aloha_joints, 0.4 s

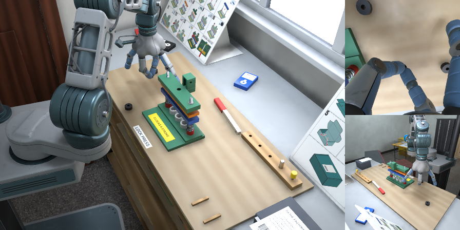R joints 35 -89 30 93 0 57 11, 443 250 95, 0 0 -100, 72 69 1, 0, tips 0 -8 157, 98 0 155, 0 7 157, -104 0 153. Torso joints 539. Base. Camera 217 -793 826, 21 72 -66, 96 -29 -2
[0.603, -1.552, 0.516, 1.627, 0.001, 0.994, 0.189, 0.00, 0.000, -0.008, 0.157, 0.098, 0.000, 0.155, 0.000, 0.007, 0.157, -0.104, 0.000, 0.153, 0.539, 0.000, 0.000, 0.000]

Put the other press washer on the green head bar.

[0.682, -1.496, 0.316, 1.639, -0.012, 1.184, -0.045, 0.00, 0.000, 0.015, 0.143, 0.097, 0.000, 0.156, 0.000, -0.025, 0.132, -0.103, 0.000, 0.153, 0.539, 0.000, 0.000, 0.000]
